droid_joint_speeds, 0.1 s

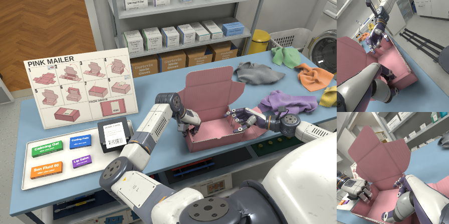R joints 5 40 -28 91 118 -24 -6, 513 -147 70, 7 95 -32, 100 -8 -2, 52, tips 15 1 125, 15 93 125, 6 44 75, -10 40 66, -22 39 59. L joints 48 21 -59 76 74 -69 -54, 539 35 41, 3 8 -100, 4 100 8, 3, tips 16 -33 124, 25 -50 123, 6 -51 120, -10 -43 55, -22 -42 51. Torso joints 822. Base. Camera -1 325 833, 64 -23 -74, -33 -94 1

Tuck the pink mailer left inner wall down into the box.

[0.00, 0.00, 0.00, 0.01, 0.00, 0.00, 0.00, 0.44, 0.000, 0.000, 0.000, 0.000, 0.000, 0.000, 0.000, 0.000, 0.000, 0.000, 0.000, 0.000, 0.000, 0.000, 0.000, -0.01, -0.02, -0.04, 0.00, -0.10, 0.07, 0.02, 0.99, -0.010, 0.070, 0.050, 0.013, -0.041, 0.020, 0.000, -0.030, 0.020, 0.000, 0.000, 0.000, 0.000, 0.000, 0.000, 0.000, 0.000, 0.000, 0.00]
